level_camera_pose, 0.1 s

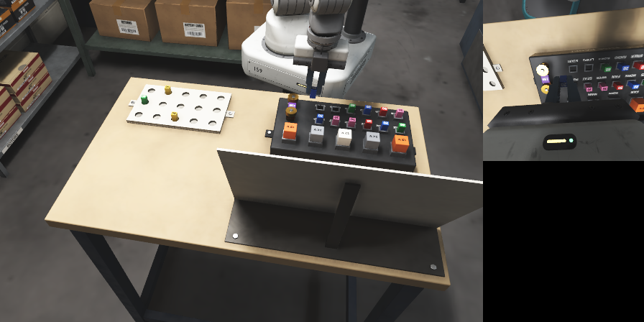R 161 560 700, -1 100 0, 98 1 -18, 13. Base. Camera 679, -1 76 65, 100 2 0
R540640425499600500598501482013 B500500500

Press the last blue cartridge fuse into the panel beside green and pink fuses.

R552642424500600500598500483000
